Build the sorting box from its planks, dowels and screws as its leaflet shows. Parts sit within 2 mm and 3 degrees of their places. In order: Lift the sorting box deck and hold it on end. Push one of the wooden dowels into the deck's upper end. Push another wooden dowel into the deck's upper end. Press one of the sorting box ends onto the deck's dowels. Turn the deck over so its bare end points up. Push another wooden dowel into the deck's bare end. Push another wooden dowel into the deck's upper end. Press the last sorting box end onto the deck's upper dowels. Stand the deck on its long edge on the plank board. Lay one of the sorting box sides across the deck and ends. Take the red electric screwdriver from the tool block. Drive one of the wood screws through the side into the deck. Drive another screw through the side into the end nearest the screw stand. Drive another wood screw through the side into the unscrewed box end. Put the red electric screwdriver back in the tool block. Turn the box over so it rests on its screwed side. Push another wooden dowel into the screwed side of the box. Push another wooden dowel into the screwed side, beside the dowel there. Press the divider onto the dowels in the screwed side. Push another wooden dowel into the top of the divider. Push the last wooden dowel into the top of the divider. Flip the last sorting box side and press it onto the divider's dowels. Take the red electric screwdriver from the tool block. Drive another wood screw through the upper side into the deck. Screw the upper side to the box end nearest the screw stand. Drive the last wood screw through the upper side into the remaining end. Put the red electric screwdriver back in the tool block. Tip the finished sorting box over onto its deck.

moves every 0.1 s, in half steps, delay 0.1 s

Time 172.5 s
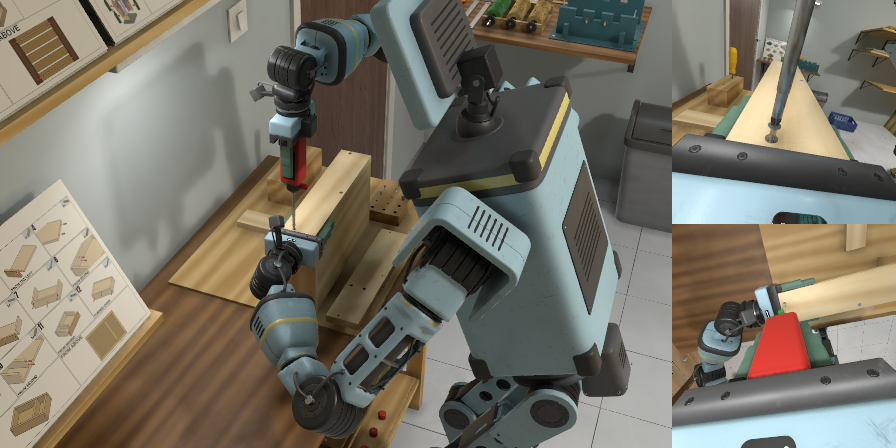C535 R480730619499600499538501593042e530683679 L489769636537500593593501463075e497785515

R499528501
R499528501
hold
R497528500
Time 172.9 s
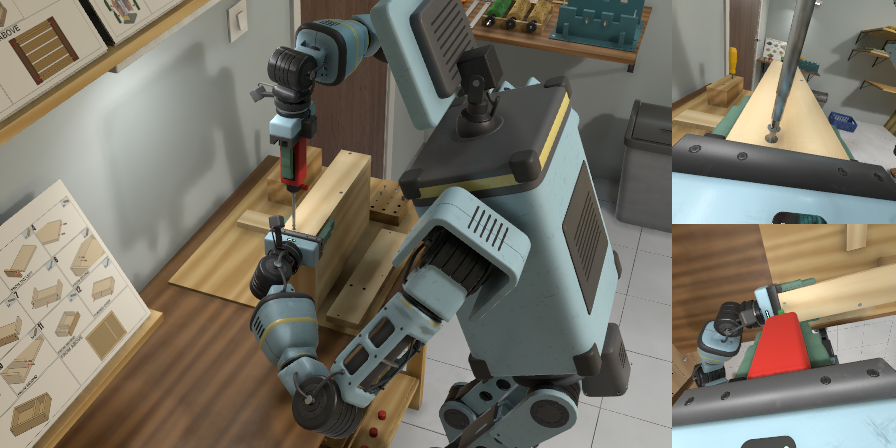C535 R480731619498600499537501593042e530683679 L489769636537500593593500463075e497785515

R497528500
R499528501
R499528501
R499530501
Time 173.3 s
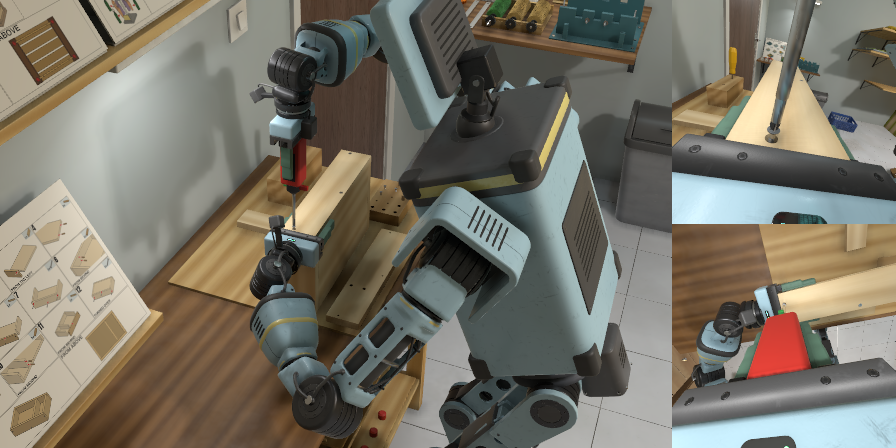C535 R480731619498600499537501593042e530683679 L489769636537500593593501463075e497785515

hold
hold
R497530500
hold
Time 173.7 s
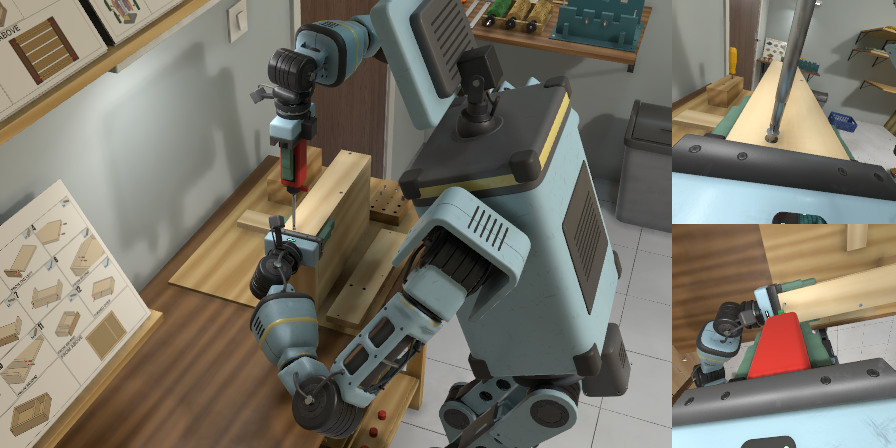C535 R480731619498600499537501593042e530683679 L489769636537500593593501463075e497785515

R497530500
R497530503
R497530503e499502501
R499530501e497504500
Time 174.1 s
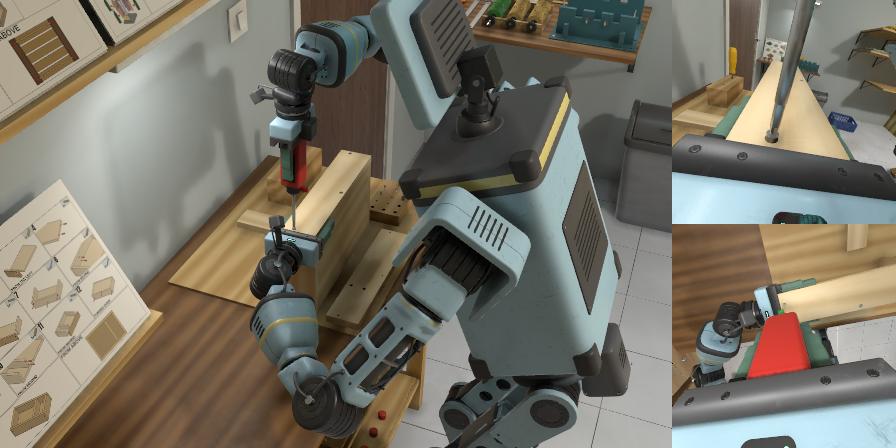C535 R480732619499600499537501593042e530683679 L489769636537500593593501463075e497785515

R497530500
R497532500
hold
hold
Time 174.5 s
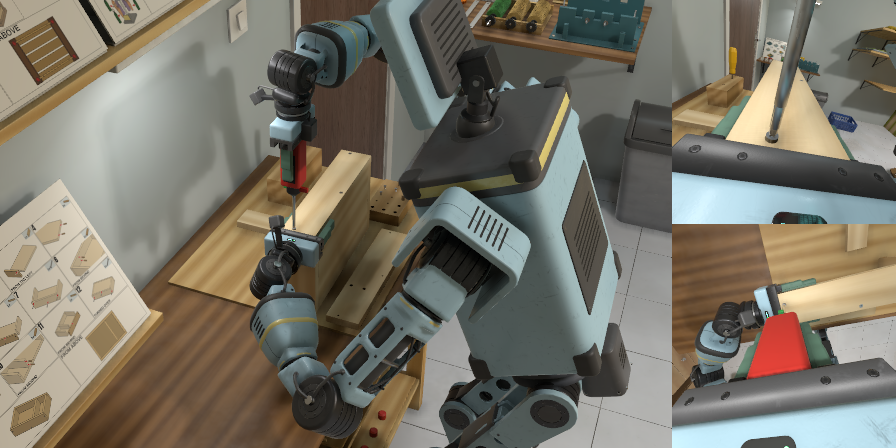C535 R480732619499600499537501593042e530683679 L489769636537500593593500463075e497785515

R499532501
hold
R496532502
R496532502
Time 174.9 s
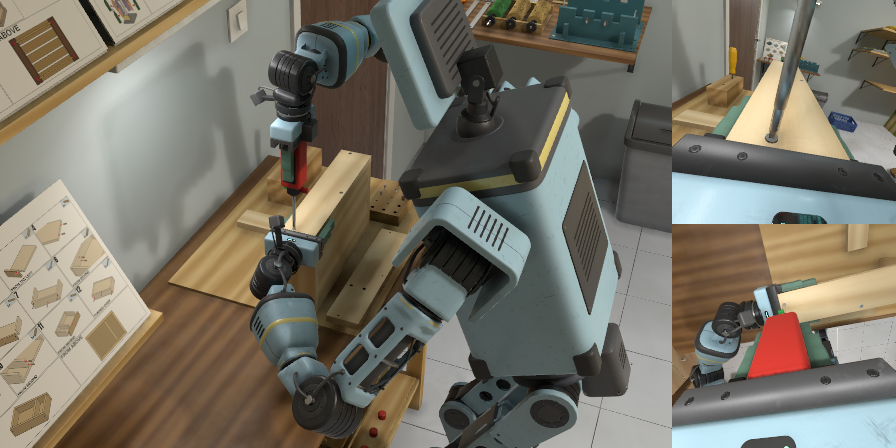C535 R480733619498600499537501593042e530683679 L489769636537500593593500463075e497785515

hold
R499532501501504499500
R497534500
hold
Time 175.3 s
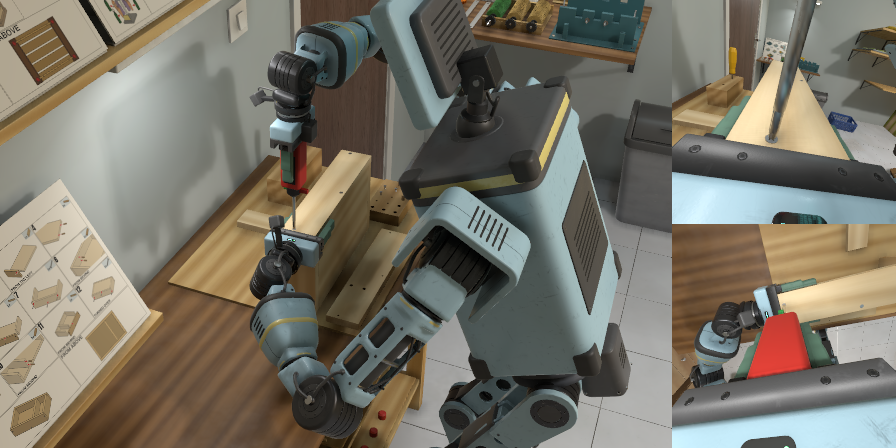C535 R480733619499600499537501593042e530683679 L489769636537500593593500463075e497785515

hold
R497532503
hold
hold
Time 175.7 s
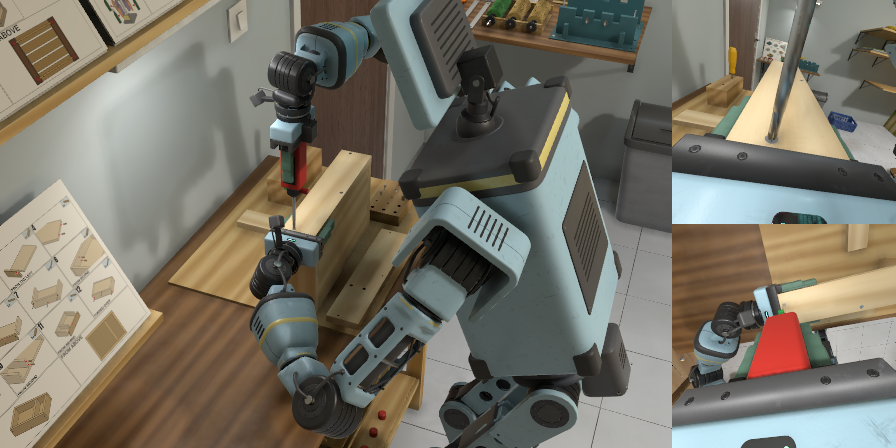C535 R480733619499600499536501593042e530683679 L489769636537500593593500463075e497785515

hold
R497518500
R499500501
R497472506
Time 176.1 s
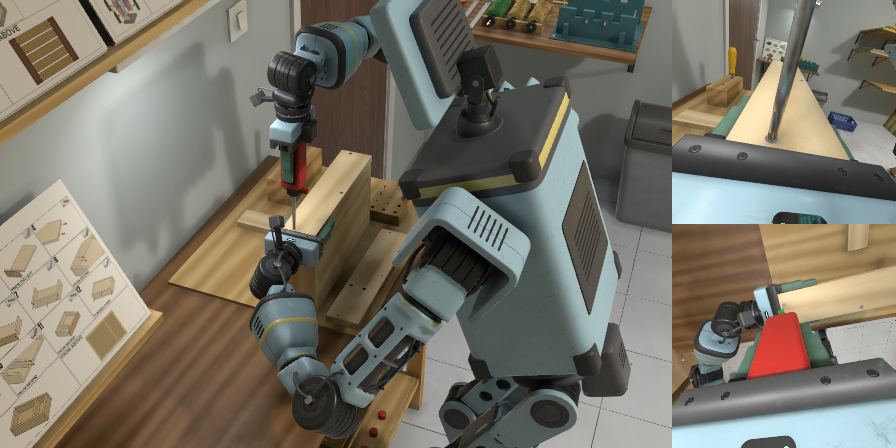C535 R480733619499600499537501593042e530683679 L489769636537500593593500463075e497785515

R499446516
R501444540
R504464566e523486540
R508484592e529494565
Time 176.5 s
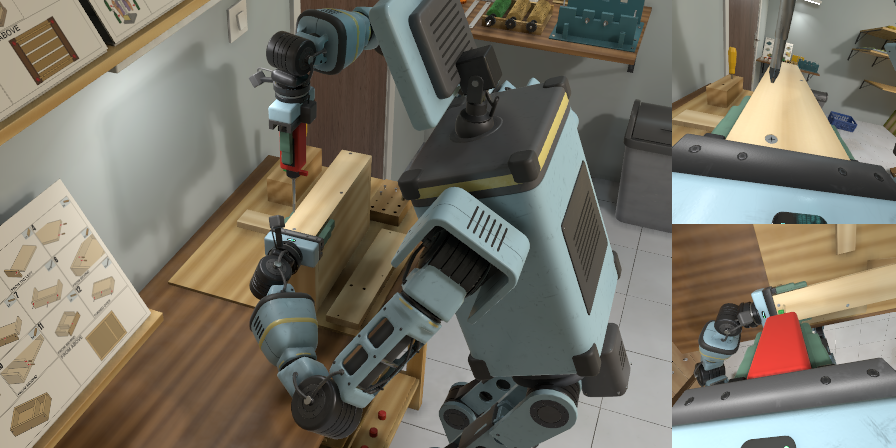C535 R480724625499600500538501592042e532680680 L489769636537500593593501463075e497785515

R514496606e536502579
R515502610e538508582
R515504610e540514578
R514504611e542514572
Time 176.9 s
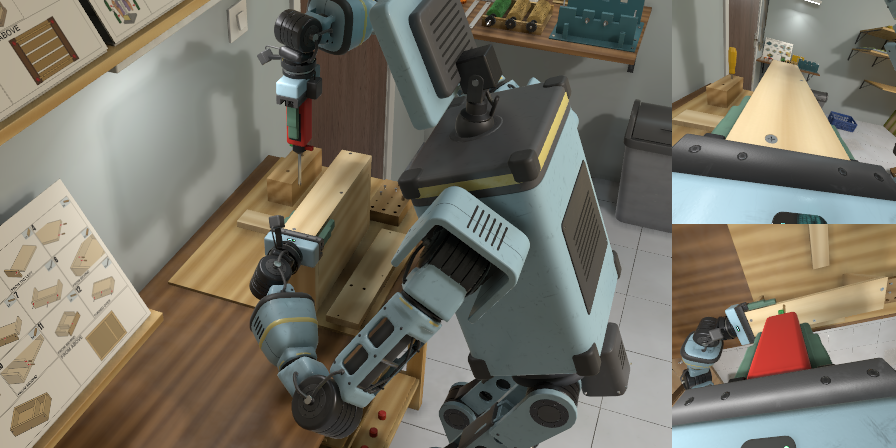C535 R482723648499600499538501592042e539681696 L489769636537500593593501463075e497784514

R516504613e544518568
R515500610e545516561
R515502610e545518555
R515504610e546518551
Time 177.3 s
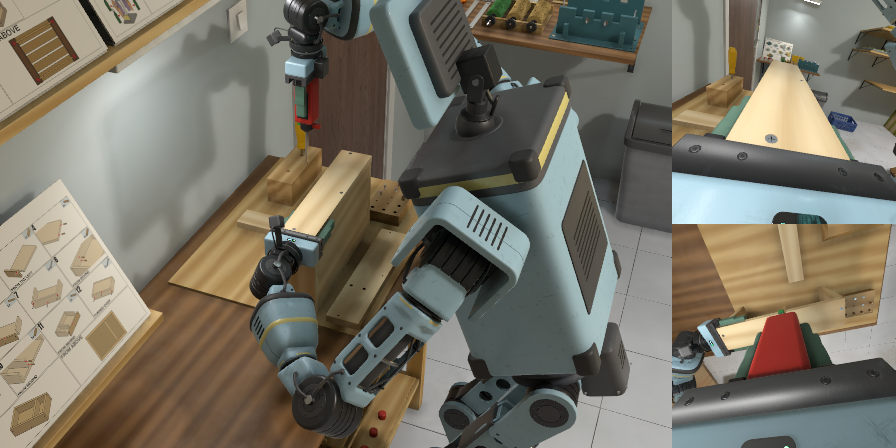C535 R486724672499600500538501592042e549684711 L489769636537500593593501463075e497784514

R514504608e543520545
R510506607e535522538
R504514602e528524531
R494526595e516524523
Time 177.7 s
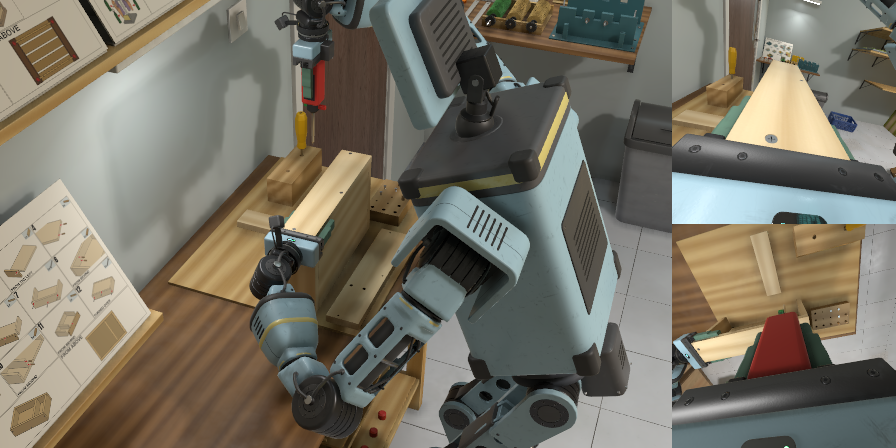C535 R488725695499600500538501592042e558689721 L489769636537500593593501463075e497784514

R484534588501500499500e505524515
R475544580
R465556574
R454566567
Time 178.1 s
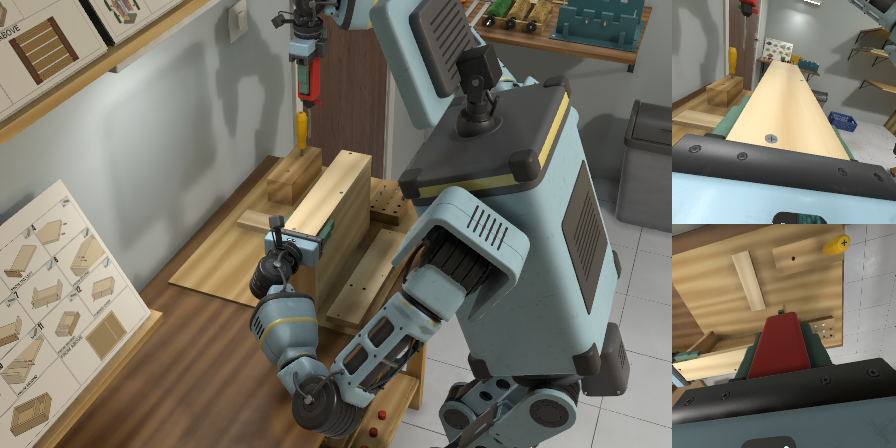C535 R484734714500600500538500592042e559694725 L489769636537500593593501463075e497784514

R447570560
R448574553500502500500
R455574546
R467570532
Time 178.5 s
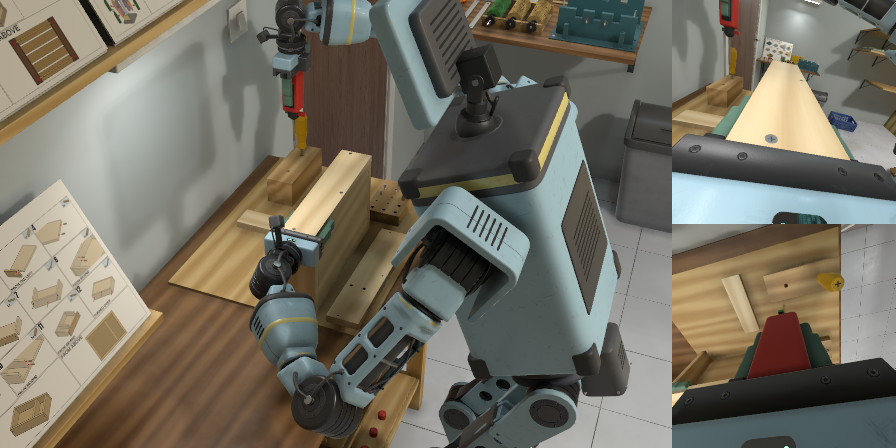C535 R474749727501600499539500592042e551703724 L489769636537500593593501463075e497784514

R478564518
R489554506
R497548500
R499542499
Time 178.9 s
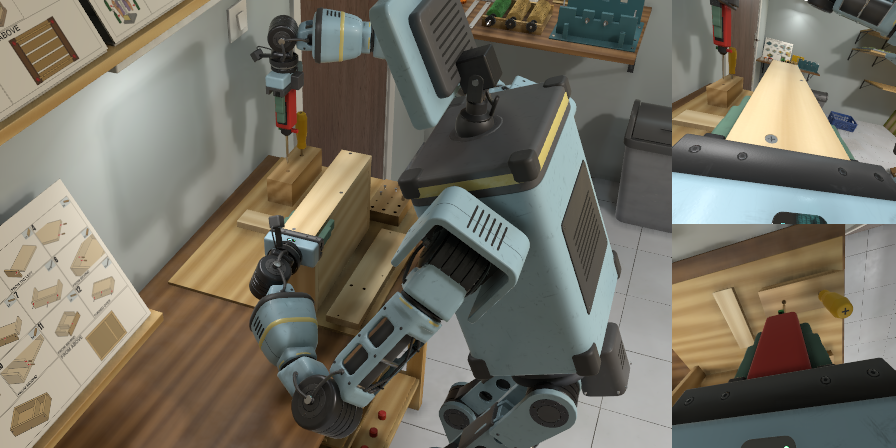C535 R470763731500600500539500592042e547710722 L489769636537500593593501463075e497784515

R499542499e500514503
R499550499e500516503
R500558500e499524504
R500554500e497524503
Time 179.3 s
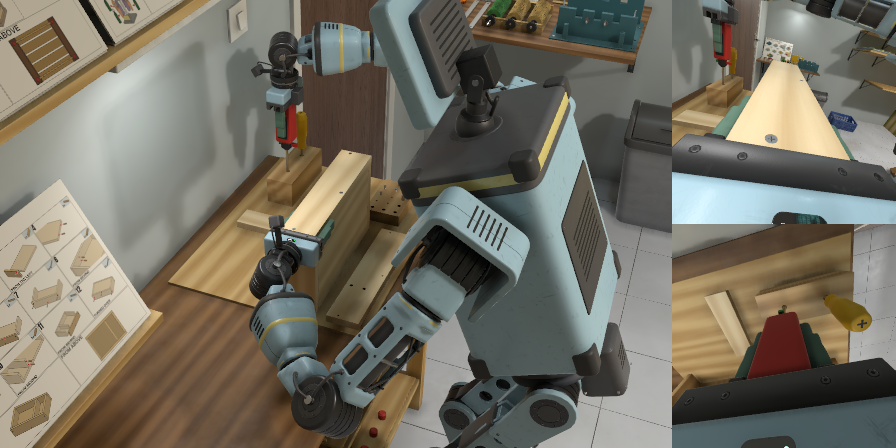C535 R470773730500600500539500592042e547714723 L489769636537500593593501463075e497784515

R500542500500500500500e499518501
R500528500
R499516499
R499506499
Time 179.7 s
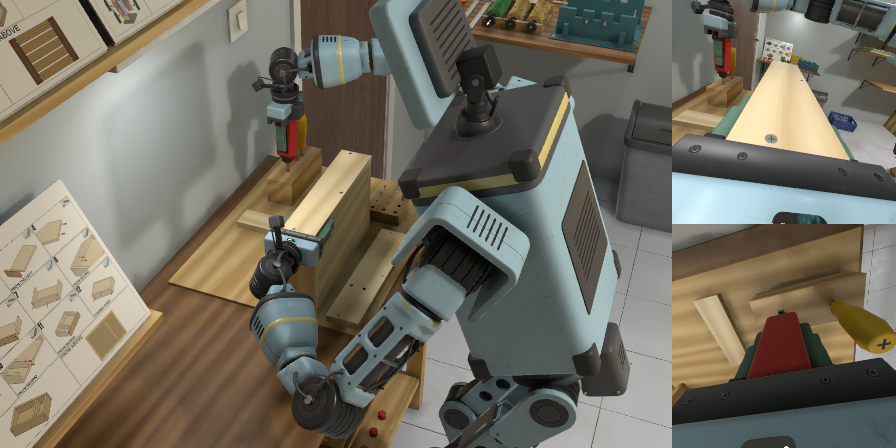C535 R470782731500600500539500592042e547718724 L489769636537500593593501463075e497784515

hold
hold
hold
R500500500500500500528 L499500501500498500517
hold
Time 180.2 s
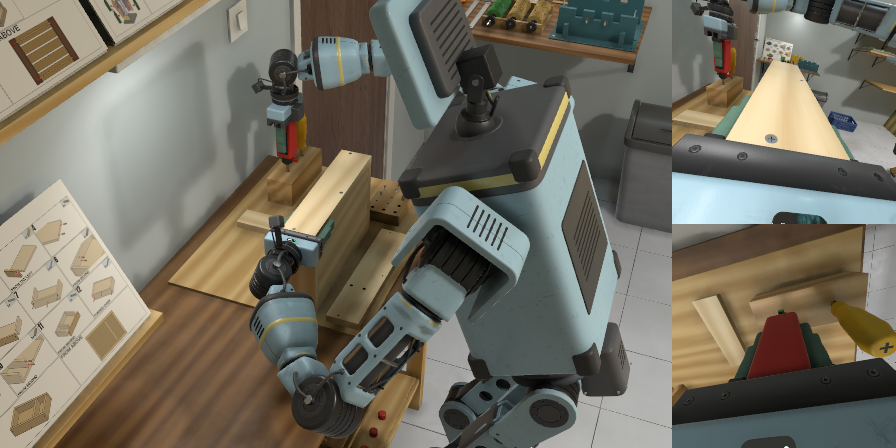C535 R470783730501600500539500592042e546719724 L489769636537500593593501463075e497784515

hold
hold
hold
hold
R501488501 L501508499
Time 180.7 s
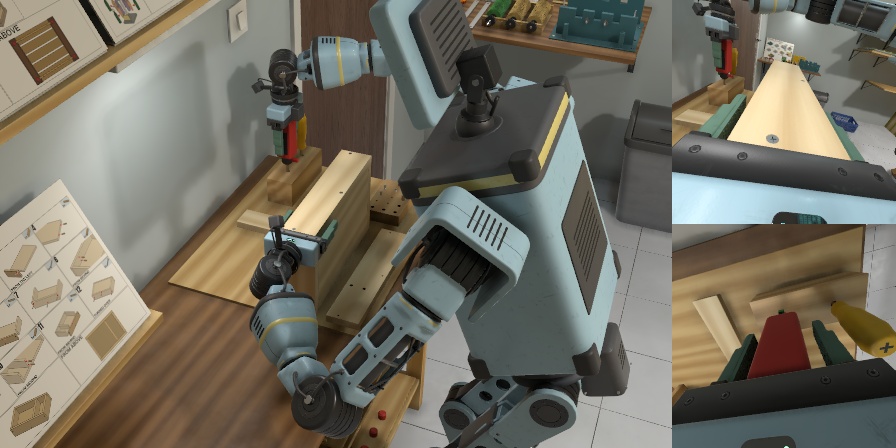C535 R470783730500600500539500592070e546719724 L488769636536500593593501464092e497784514

R501468501 L501520499
R500440500 L500536500
R501414499 L499552499
R506408497499502499500 L500562497
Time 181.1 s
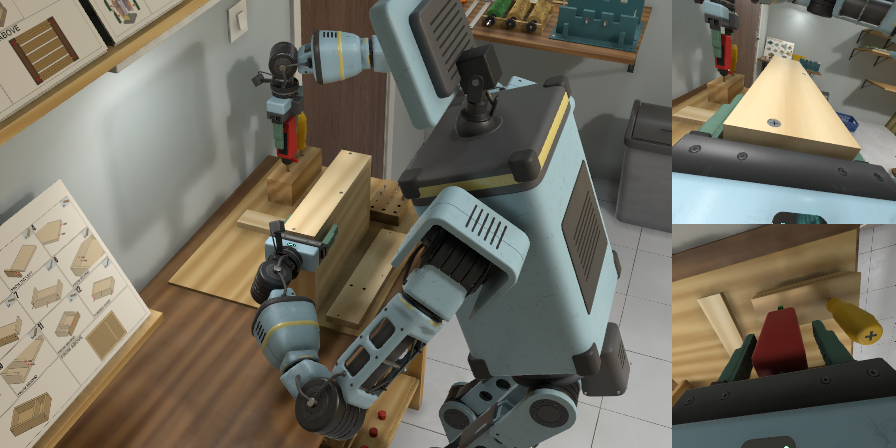C535 R470776731500600500539500592070e547716724 L489774636536500593593501464092e499786515

R515422495494510497500 L500568497
R534456493486522495500 L499566499
R556494489477536492500 L500560500
R570520489473546488460e561508540 L501548501
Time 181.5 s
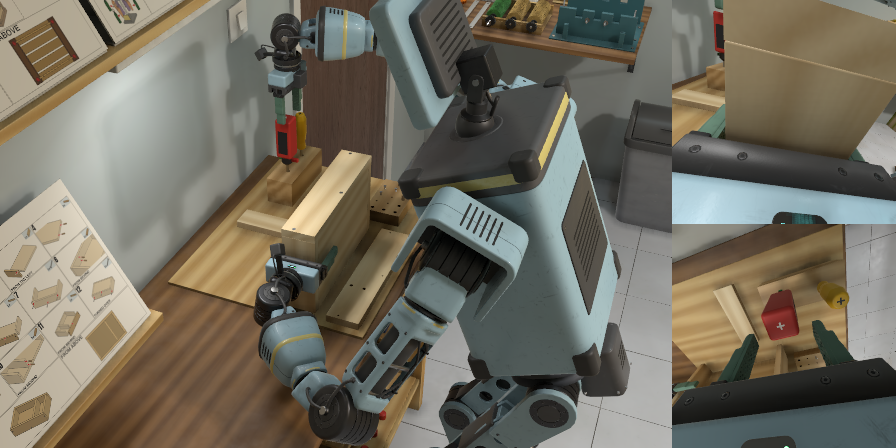C535 R473760729502600495546504589070e549709724 L488787635536500593593501464092e505791516

R576528489468548487460 L503530506
R574530484468548487460 L502514504
R571534482468550487460
R567540478468550487460 L501500501500500500460
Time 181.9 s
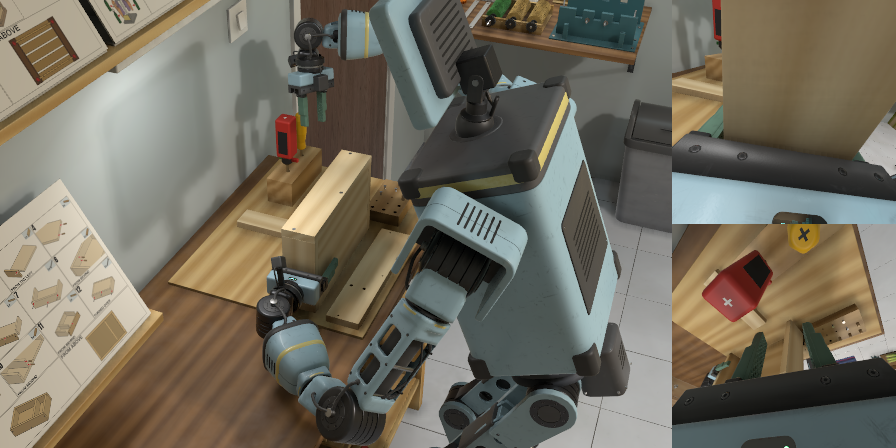C535 R489765727505596473574515565040e563713733 L489795636536500593593501464092e508794518

R560542474470550488500 L501498501500500500460
R554548468470550488500 L500498500500500500460
R550554464467550489500 L500500500500500500460
R544560462467550489500 L500500500500498500490
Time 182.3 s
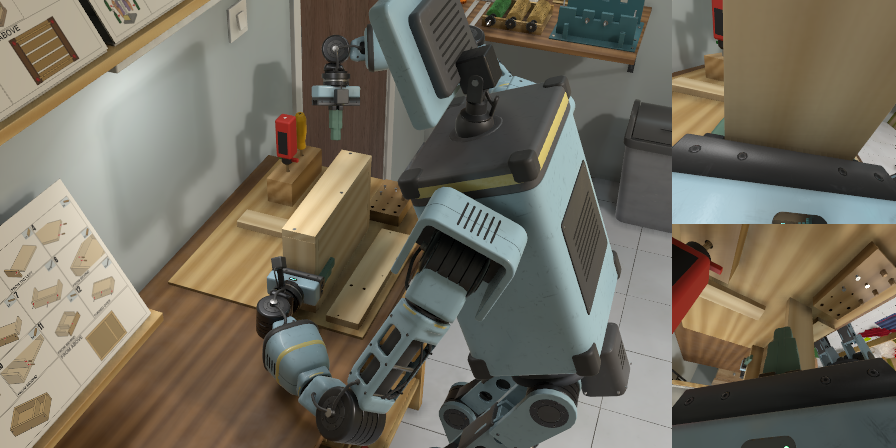C535 R502774721499587451594518529000e580720740 L489795636536500593593500464075e508794518

R538564459468550487500 L500500500500498500490
R535568456468550487500e564526505 L499500501501498501490
R535568456468550490500e561522502
R531558463473544491500
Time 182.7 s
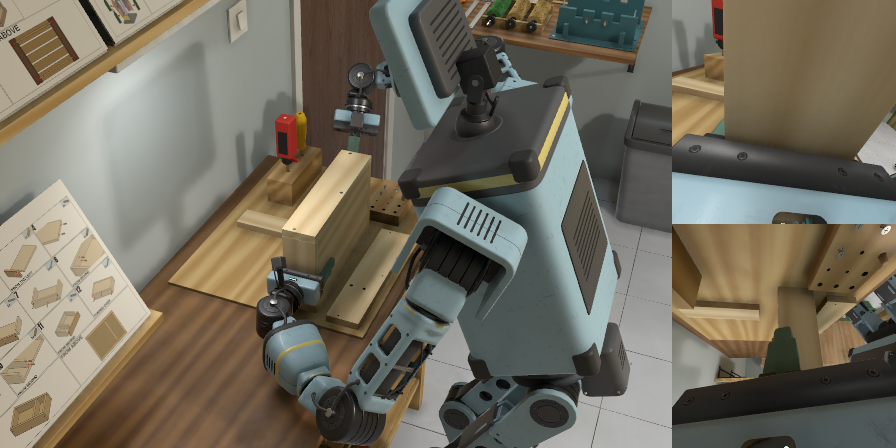C535 R511788712485574435599510488000e594727742 L489795635536500593593500464075e508794518

R523544472480534492500
R513528483488520495500
R507512493494508497500
hold
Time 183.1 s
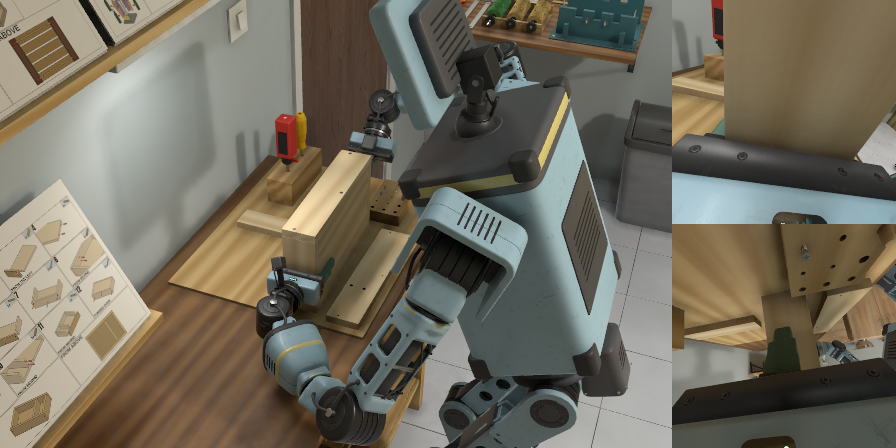C535 R516797706472566430593501463000e603731742 L489795635536500593593500464075e508794518

hold
L499500501
R497500494
R494500486
R491502478
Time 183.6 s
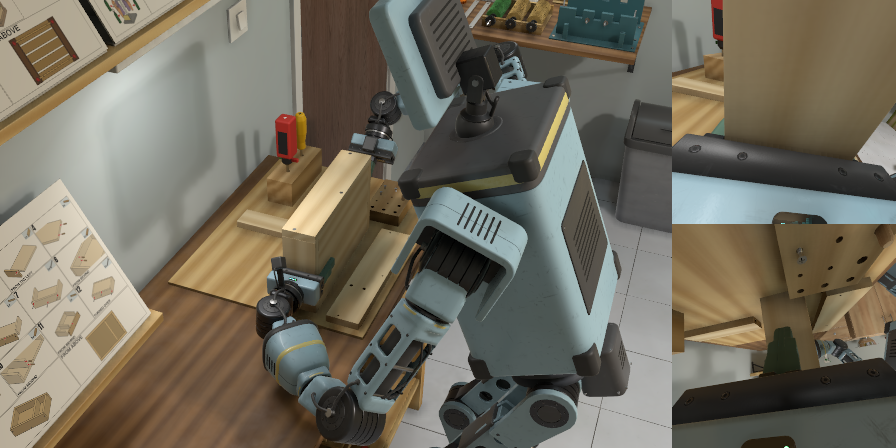C535 R517798706471565430592500462000e604731742 L489795636537500593593500463075e508794518

R488502469
R488500469
R491500475
R491500481
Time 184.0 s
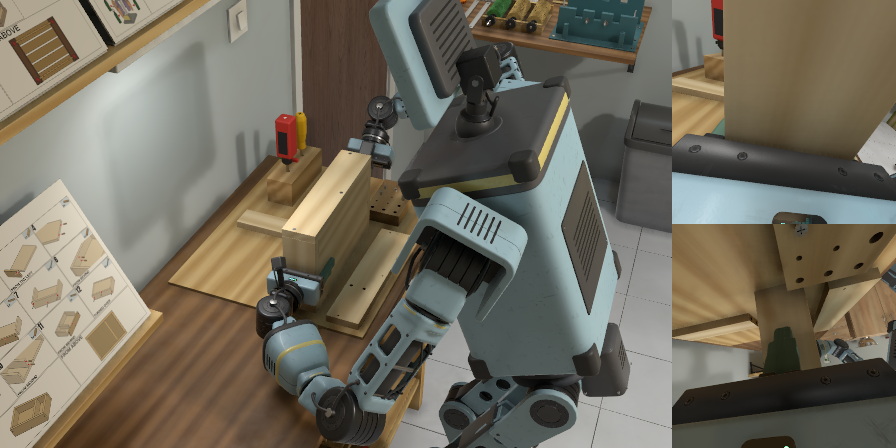C535 R514798699471565429592500462000e601731742 L489795636537500593593500463075e508794518

R492500482
R492492482 L500492503
R492478479 L500480503
R494464480 L503462506
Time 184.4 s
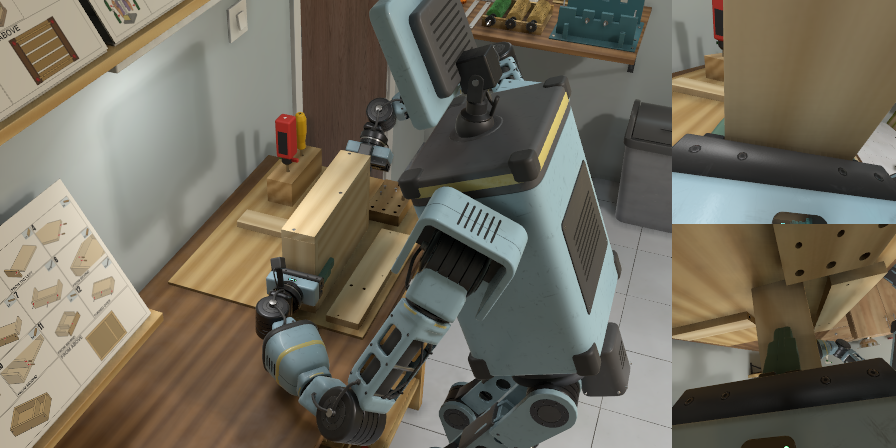C535 R513798697471565430592500461000e600731742 L488795635536500593593501464075e508794517

R497456483 L506448508
R498454485 L509442511500502494500
R498456485 L508444512498502482500
R495466482 L508456512490500461500
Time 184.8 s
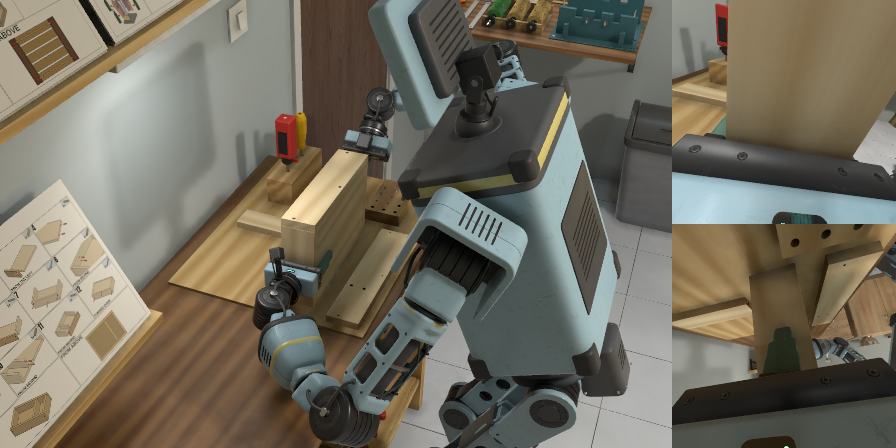C535 R513789697471566431592500461000e602729742 L487787634535503593594499465075e504790514

R494478480 L509470511481500438500e474476498
R492488479 L509478511474500422500e472474498
R492490479 L507482510471500416500e475476501
R492492479 L509482511473502415500e476478502
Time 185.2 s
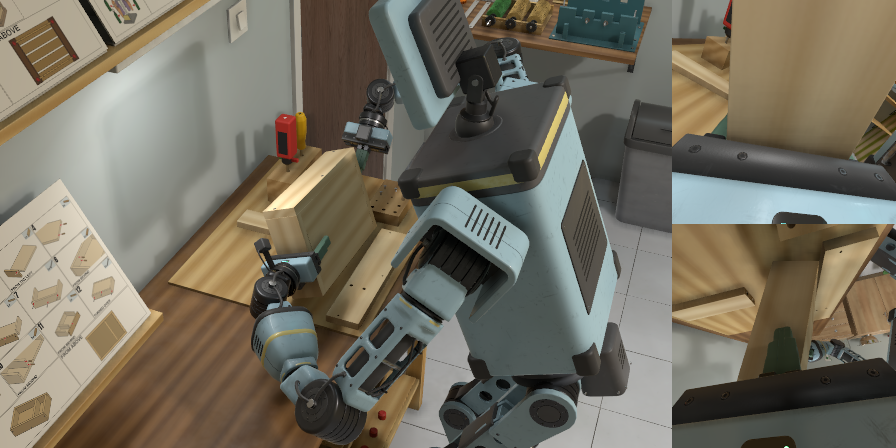C535 R512785696471566431592500461000e603728742 L487783633535504594585457470075e498784511

R492490479 L509482511473502415500
R492492479 L510484510471502413500
R492492479 L510482510471504416500
R492494479 L512480511471504416500
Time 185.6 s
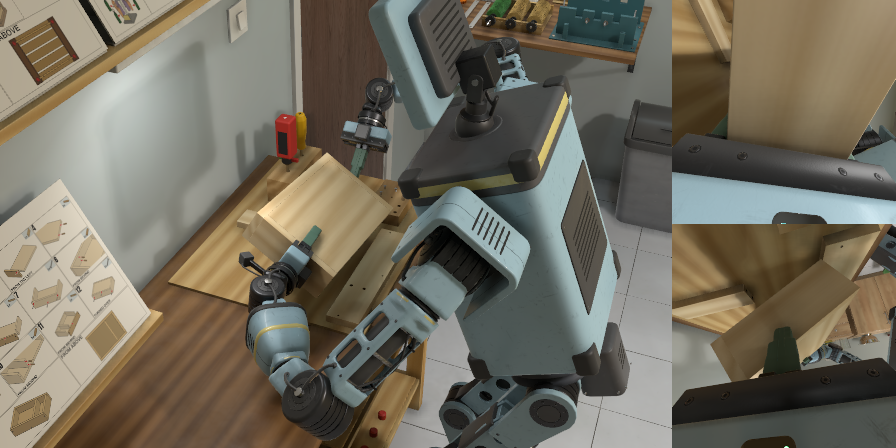C535 R512783695471566431592499461000e602728742 L485782633535505594541409490075e493777509

R491494481 L512482511473502415500
R491494481 L510486510474502416500
R491494481 L509488508473502418500
R492496482 L509486508471502419500
